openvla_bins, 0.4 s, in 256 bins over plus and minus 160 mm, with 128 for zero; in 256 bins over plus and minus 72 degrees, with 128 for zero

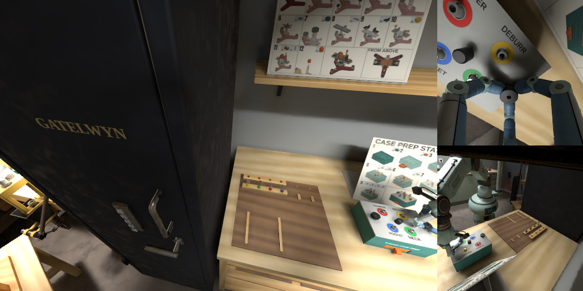R 754 297 601, 0 76 65, 100 -2 2, 21, tips 0 -20 132, 16 7 132, -16 8 132. Base. Camera 1567, 0 -76 -65

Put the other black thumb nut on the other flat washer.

128 129 127 128 192 183 11 128 128 128 128 128 128 128 128 128 128 128 128
